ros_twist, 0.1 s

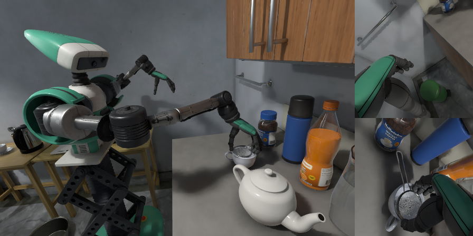R 669 -182 80, -13 -10 -99, 99 -9 -12, 68, tips 15 6 124, 21 89 125, 4 88 125, -13 92 122, -28 90 109. L 359 278 249, 0 0 -100, -100 1 0, 96, tips 15 12 123, 21 -106 124, 4 -106 125, -13 -107 122, -28 -104 102. Camera 435 -737 454, -1 93 -36, 99 -3 -12

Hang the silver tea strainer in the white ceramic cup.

right_twist: {linear: {x: 0.005, y: 0.006, z: 0.027}, angular: {x: 0.00, y: 0.00, z: 0.00}}
right_gripper: {position: 0.069}
right_thumb: {thumb_x: 0.000, thumb_y: 0.000, thumb_z: 0.000}
right_index: {index_x: 0.000, index_y: 0.000, index_z: 0.000}
right_middle: {middle_x: 0.000, middle_y: 0.000, middle_z: 0.000}
right_ring: {ring_x: 0.000, ring_y: 0.000, ring_z: 0.000}
right_little: {little_x: 0.000, little_y: 0.000, little_z: 0.000}
left_twist: {linear: {x: 0.000, y: 0.000, z: 0.000}, angular: {x: 0.00, y: 0.00, z: 0.00}}
left_gripper: {position: 0.096}
left_thumb: {thumb_x: 0.000, thumb_y: 0.000, thumb_z: 0.000}
left_index: {index_x: 0.000, index_y: 0.000, index_z: 0.000}
left_middle: {middle_x: 0.000, middle_y: 0.000, middle_z: 0.000}
left_ring: {ring_x: 0.000, ring_y: 0.000, ring_z: 0.000}
left_little: {little_x: 0.000, little_y: 0.000, little_z: 0.000}
